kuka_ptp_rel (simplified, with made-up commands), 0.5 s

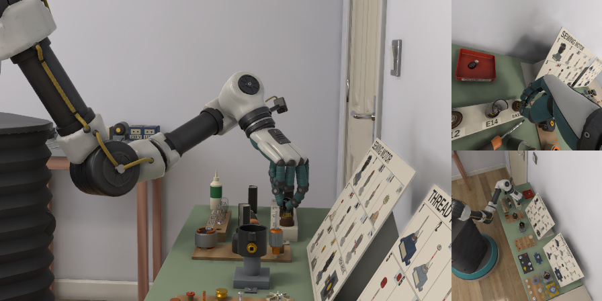R joints 29 8 90 -30 -104 72, 497 -383 75, 0 1 -100, 10 -100 -1, 11, tips 15 33 124, 24 59 126, 7 59 125, -10 40 66, -22 39 60. Torso joints 249. Base. Camera -418 -1202 357, 67 73 -15, 74 -68 1

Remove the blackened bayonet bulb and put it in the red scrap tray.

PTP_REL {A1 -8.62, A2 6.68, A3 12.72, A4 16.05, A5 11.35, A6 -22.93}
GRIP(0.0)
SET_thumb({thumb_x -0.5, thumb_y 10.6, thumb_z -4.0})
SET_index({index_x -1.8, index_y -7.0, index_z -2.6})
SET_middle({middle_x -0.4, middle_y -3.8, middle_z -2.1})
SET_ring({ring_x 0.0, ring_y 0.0, ring_z -4.0})
SET_little({little_x 0.8, little_y 0.0, little_z -2.9})
